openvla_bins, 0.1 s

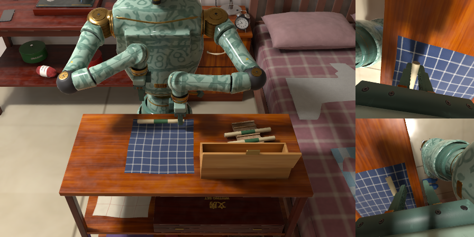R -153 -103 1506, 1 72 70, 2 -70 72, 40. L 11 8 1493, 2 72 69, -1 69 -72, 17. Base. Camera 1090, -1 -72 -69

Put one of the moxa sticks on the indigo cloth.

128 128 128 128 128 128 92 128 130 131 128 128 128 21 128 128 128
